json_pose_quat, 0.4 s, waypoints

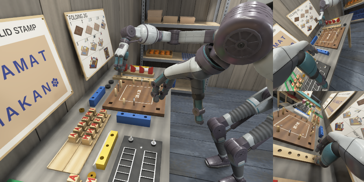R 833 -312 77, 5 6 -100, 57 82 8, 19, tips 22 38 153, 34 78 154, 9 78 155. L 712 338 212, 0 0 -100, -50 86 0, 119, tips 22 14 152, 30 -130 154, 6 -130 154. Camera 893 695 479, -14 -86 -50, -99 15 1
{"right": {"position": [0.833, -0.312, 0.077], "rotation": [0.013, 0.301, 0.953, 0.037], "gripper": 0.019, "thumb": [0.022, 0.038, 0.153], "index": [0.034, 0.078, 0.154], "middle": [0.009, 0.078, 0.155]}, "left": {"position": [0.712, 0.338, 0.212], "rotation": [0.000, -0.260, 0.966, 0.002], "gripper": 0.119, "thumb": [0.022, 0.014, 0.152], "index": [0.030, -0.130, 0.154], "middle": [0.006, -0.130, 0.154]}}

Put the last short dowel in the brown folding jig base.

{"right": {"position": [0.834, -0.312, 0.055], "rotation": [0.009, 0.305, 0.951, 0.036]}}
